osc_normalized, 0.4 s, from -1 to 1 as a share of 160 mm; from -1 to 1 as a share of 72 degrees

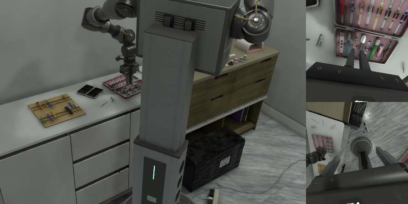R 456 14 1273, 0 0 -100, 0 -100 0, 110. L 378 411 830, -1 -3 -100, 92 -40 0, 14. Base. Camera -1187 -377 1828, 78 31 -54, 41 -91 6

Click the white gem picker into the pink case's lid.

[0.000, 0.000, 0.000, 0.000, 0.000, 0.000, -1.00, -0.522, 0.286, 0.028, -0.036, 0.015, -0.049, 0.73, 0.000, 0.000, 0.000]
